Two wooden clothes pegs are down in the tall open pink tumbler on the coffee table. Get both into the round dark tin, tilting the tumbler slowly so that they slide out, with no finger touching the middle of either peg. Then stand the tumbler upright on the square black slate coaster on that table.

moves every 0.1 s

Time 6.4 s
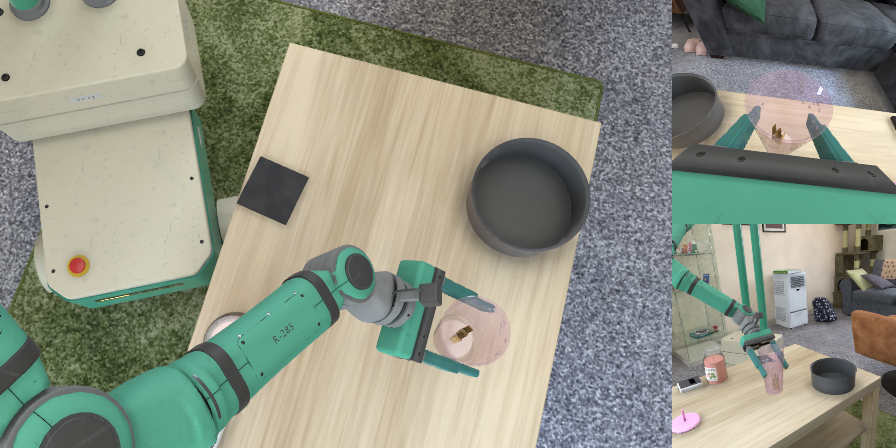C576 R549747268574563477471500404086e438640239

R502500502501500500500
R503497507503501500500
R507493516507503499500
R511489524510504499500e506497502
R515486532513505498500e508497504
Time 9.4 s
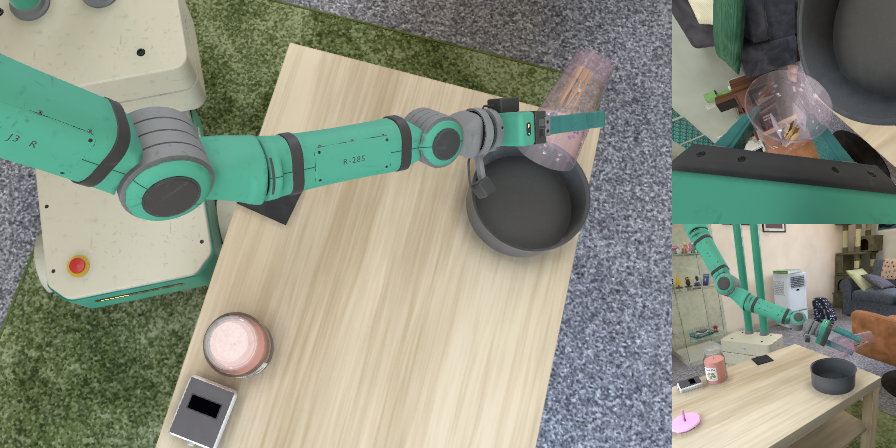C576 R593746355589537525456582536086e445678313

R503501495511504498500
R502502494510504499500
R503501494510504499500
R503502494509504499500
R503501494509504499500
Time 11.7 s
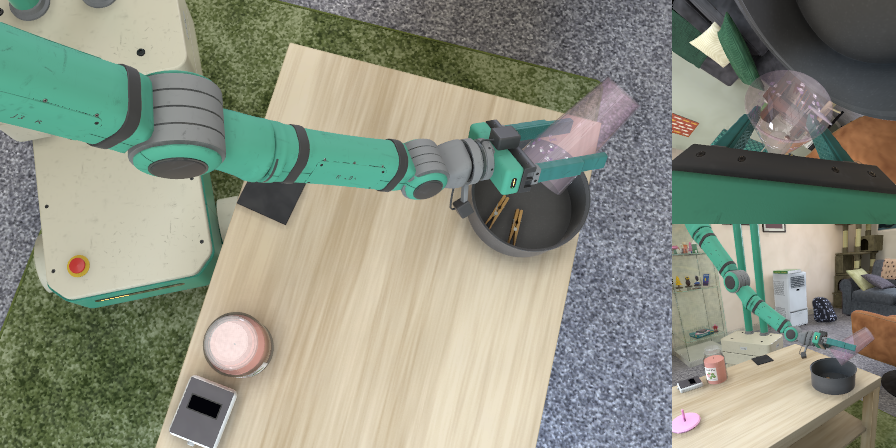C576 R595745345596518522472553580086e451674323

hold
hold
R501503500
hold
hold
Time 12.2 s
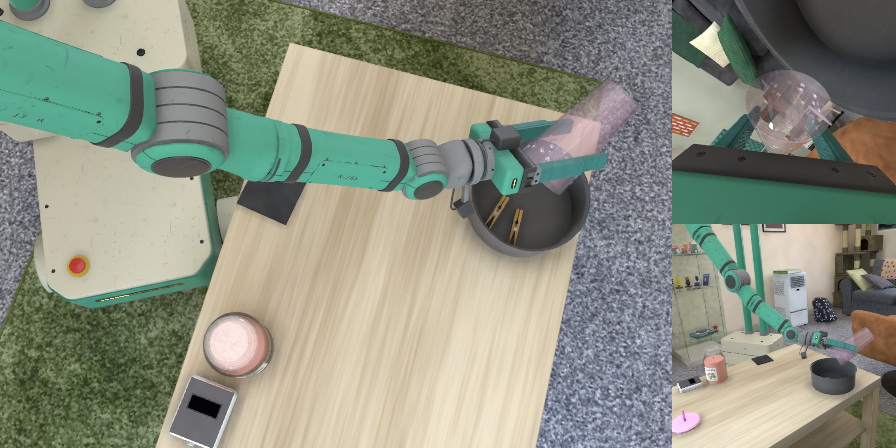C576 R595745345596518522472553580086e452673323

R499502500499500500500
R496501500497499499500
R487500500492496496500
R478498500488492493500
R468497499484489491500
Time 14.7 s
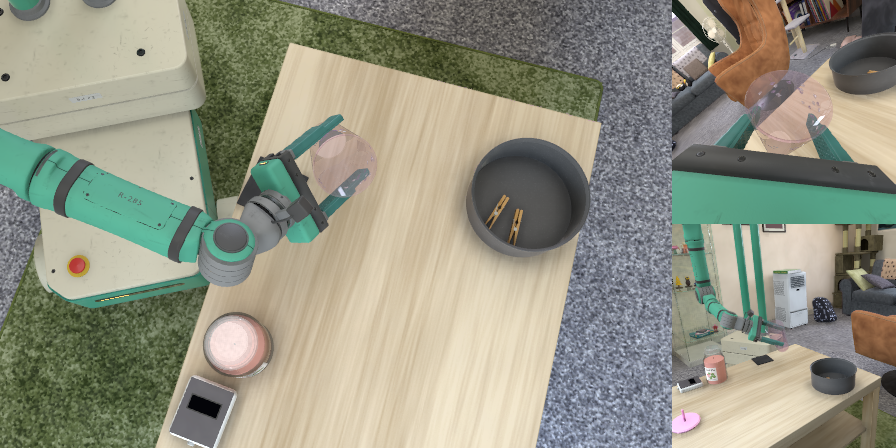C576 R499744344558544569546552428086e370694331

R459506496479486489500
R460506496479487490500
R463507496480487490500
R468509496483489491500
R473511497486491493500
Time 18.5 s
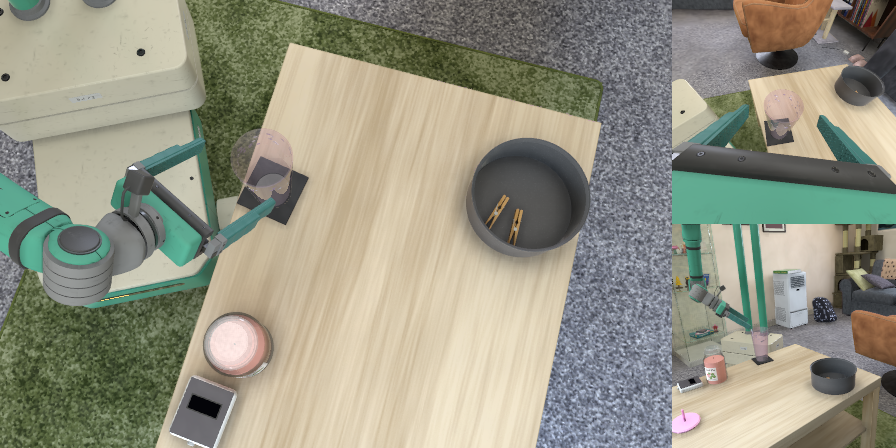C576 R459728327551563558575500434128e342685339

hold
hold
hold
hold
R499500499
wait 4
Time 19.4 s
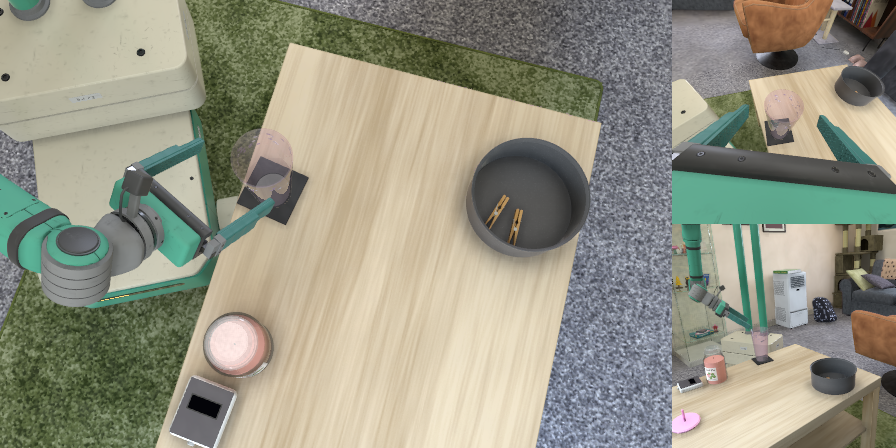C576 R459727327551563558575500434128e342685339

hold
hold
hold
hold
hold
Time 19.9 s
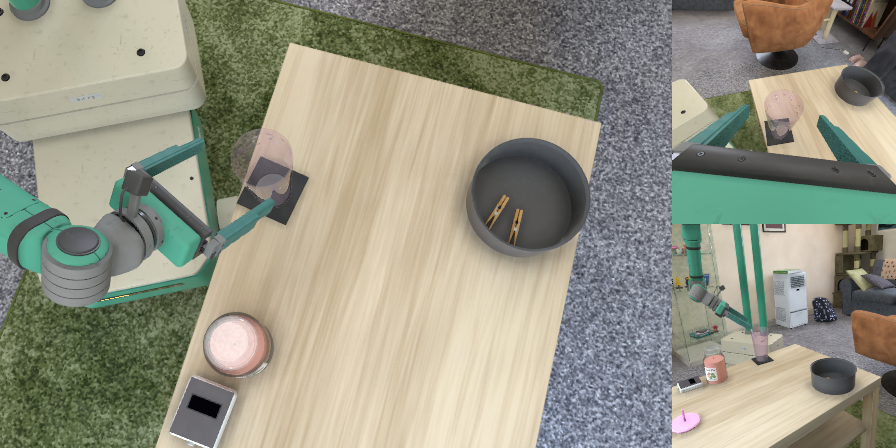C576 R459727327551563558575500434128e342685339

done
